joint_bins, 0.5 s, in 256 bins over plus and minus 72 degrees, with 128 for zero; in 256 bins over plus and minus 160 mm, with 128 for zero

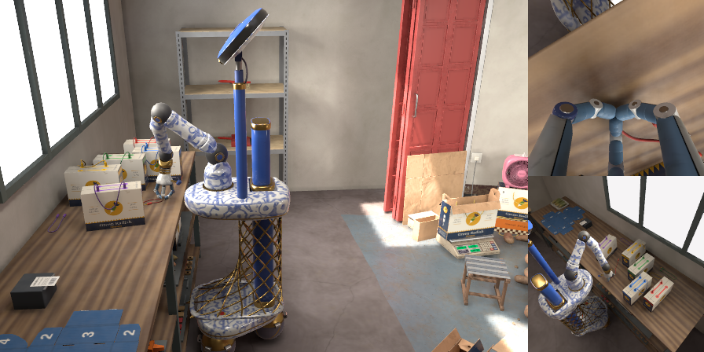R joints -18 44 -50 138 84 40 -134, 361 -113 6, 12 10 -99, 83 53 15, 1, tips 0 -9 133, 6 4 131, -8 5 132. Torso joints 572. Base. Camera -29 2241 1039, -6 -93 -36, -100 7 -1

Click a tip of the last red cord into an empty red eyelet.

128 128 128 128 128 128 128 36 128 125 129 130 129 128 126 129 128 128 128 128 128
